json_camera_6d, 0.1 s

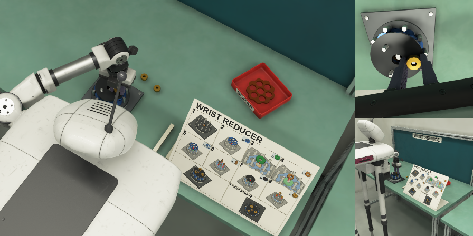R -199 -96 1962, -7 48 88, 93 35 -11, 24. Base. Camera 1791, 7 -47 -88
{"arm": {"position": [-0.199, -0.096, 1.962], "rotation": [0.358, -0.808, 0.469, 0.931, 0.349, -0.110], "gripper": 0.024}, "base": [0.000, 0.000, 0.000]}

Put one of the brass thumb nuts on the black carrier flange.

{"arm": {"position": [-0.199, -0.095, 1.963], "rotation": [0.615, -0.670, 0.416, 0.785, 0.570, -0.242], "gripper": 0.034}, "base": [0.000, 0.000, 0.000]}
